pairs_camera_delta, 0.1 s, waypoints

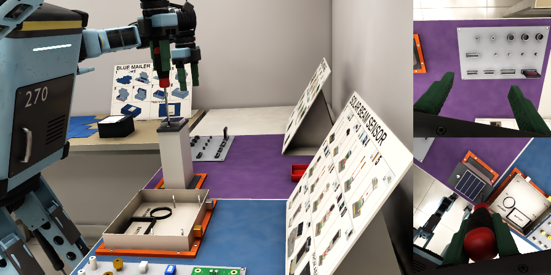R -112 -179 978, 8 96 27, 63 16 -76, 29. L -56 -173 1290, 10 95 28, 43 -29 86, 76. Base. Camera 428, -9 -96 -28

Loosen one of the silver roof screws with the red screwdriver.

R: position x=+1 y=+3 z=+1 rotation rx=-3.4 ry=-36.6 rz=-10.6 grip=-28 | L: position x=+0 y=+1 z=+0 rotation rx=+0.0 ry=+0.2 rz=+0.2 | base forward=+0 left=+0 turn_left=+0.0
